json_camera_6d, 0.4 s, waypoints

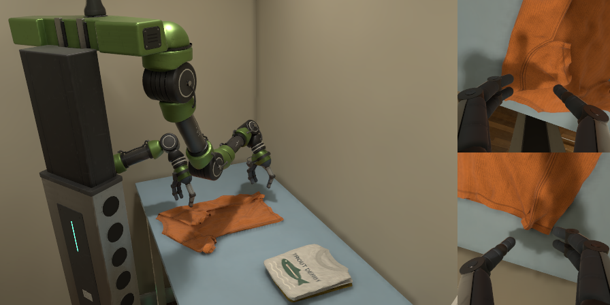R 142 130 1743, 3 92 39, -75 -24 61, 60, tips 0 -39 145, 12 38 146, -12 38 146. L -177 190 1614, 3 92 40, 65 28 -70, 64, tips 0 41 146, 12 -40 147, -12 -41 146. Base. Camera 1693, -3 -92 -39
{"right": {"position": [0.142, 0.130, 1.743], "rotation": [-0.657, 0.315, -0.685, -0.753, -0.236, 0.614], "gripper": 0.060, "thumb": [0.000, -0.039, 0.145], "index": [0.012, 0.038, 0.146], "middle": [-0.012, 0.038, 0.146]}, "left": {"position": [-0.177, 0.190, 1.614], "rotation": [0.757, -0.282, 0.590, 0.653, 0.284, -0.702], "gripper": 0.064, "thumb": [0.000, 0.041, 0.146], "index": [0.012, -0.040, 0.147], "middle": [-0.012, -0.041, 0.146]}, "base": [0.000, 0.000, 0.000]}

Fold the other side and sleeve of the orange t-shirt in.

{"right": {"position": [0.142, 0.129, 1.744], "rotation": [-0.650, 0.316, -0.691, -0.759, -0.233, 0.608], "gripper": 0.060, "thumb": [0.000, -0.038, 0.145], "index": [0.012, 0.038, 0.146], "middle": [-0.012, 0.038, 0.146]}, "left": {"position": [-0.178, 0.190, 1.614], "rotation": [0.758, -0.279, 0.589, 0.651, 0.285, -0.703], "gripper": 0.058, "thumb": [0.000, 0.039, 0.145], "index": [0.012, -0.038, 0.146], "middle": [-0.012, -0.038, 0.146]}, "base": [0.000, 0.000, 0.000]}
